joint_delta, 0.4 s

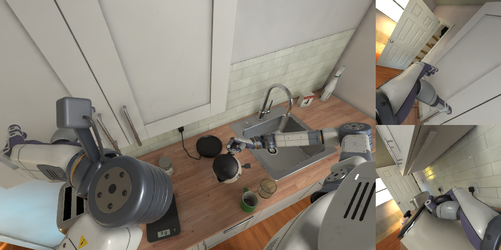R joints 23 75 -56 105 14 33 107, 467 -217 268, -1 94 -34, 93 13 34, 0, tips 53 59 102, 20 41 65, 5 40 63, -10 37 59, -22 36 56. L joints 137 54 -83 118 52 -100 150, 513 258 814, 95 -27 -16, -28 -96 -3, 96, tips 15 12 123, 21 -106 124, 4 -106 125, -13 -107 122, -28 -104 102. Torso joints 935. Base. Camera 186 207 1022, 55 -40 -73, -64 -76 -7

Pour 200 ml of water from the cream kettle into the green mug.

R580537449475318594564500t472523484i501505491m500507498r499508498l499505494 L501503501503502499500500 B500500500
